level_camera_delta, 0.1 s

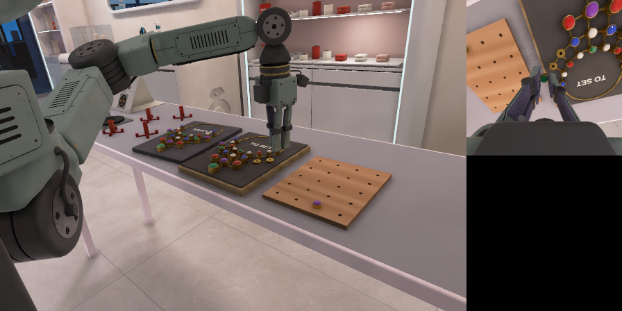R 79 267 666, 1 100 0, -49 0 87, 14. Base. Camera 346, -3 40 91, 100 9 0

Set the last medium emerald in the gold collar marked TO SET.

R463504509499500501487 B500500500
